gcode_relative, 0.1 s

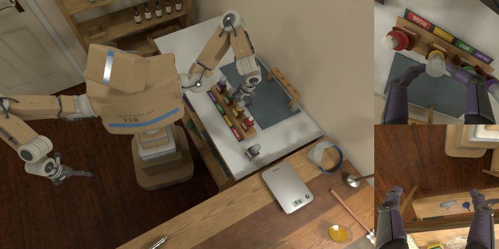R 301 -363 185, 0 0 -100, 0 100 0, 126, tips 0 -74 146, 0 74 147. L 111 516 170, 1 1 -100, -75 -67 -1, 33, tips 0 24 146, 0 -26 146. Base. Camera 617 96 1145, -42 10 -90, 25 97 -1

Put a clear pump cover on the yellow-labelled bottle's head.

T2 G91 G1 X0.5 Y0.2 Z2.8 A0.0 B0.0 C0.0 S19.5
T2 M100 (thumb) 0.0 5.5 1.5
T2 M100 (index) 0.0 -8.0 2.5
